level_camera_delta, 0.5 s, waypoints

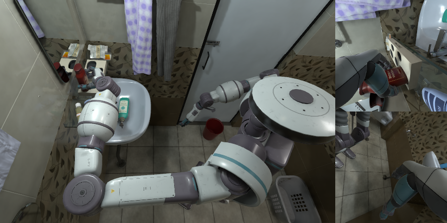R 303 1241 737, -17 93 32, -62 15 -77, 119, tips 21 -14 152, 30 130 154, 6 130 155. L -367 775 661, -89 45 10, -11 0 -99, 59, tips 22 -17 153, 30 -97 155, 6 -96 155. Base. Camera 2008, 9 84 54, 99 -11 0

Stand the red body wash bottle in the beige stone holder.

R500500500t500500500 L500502500501500500485t500487499i500508499m500505499
